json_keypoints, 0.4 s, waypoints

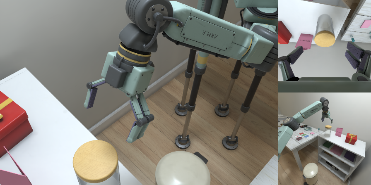R 736 -474 256, 40 -31 -86, 61 79 0, 120. Camera 1099 -408 778, -65 -1 -76, -2 100 1
{"arm": {"points": [688.5, -437.8, 359.5, 693.9, -530.0, 255.7, 778.8, -418.8, 255.7]}}

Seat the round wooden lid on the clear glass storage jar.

{"arm": {"points": [677.2, -428.8, 368.1, 682.3, -520.8, 264.1, 767.2, -409.6, 264.0]}}
